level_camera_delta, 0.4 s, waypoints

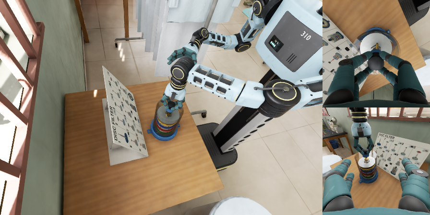R 172 549 651, -48 29 -83, -86 0 50, 110, tips 19 -63 131, 19 63 131, -19 63 131, -19 -63 131. L 130 612 449, 0 100 0, 94 0 -35, 13, tips 19 13 131, 19 -16 131, -19 -13 130, -19 12 129. Base. Camera 848, 11 81 57, 99 -13 0

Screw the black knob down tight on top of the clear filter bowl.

R500500500500500500499t500500500i500500499m500500500r500500500 L500500500500470500511t500509500i500492500m500491500r500508500 B500500500
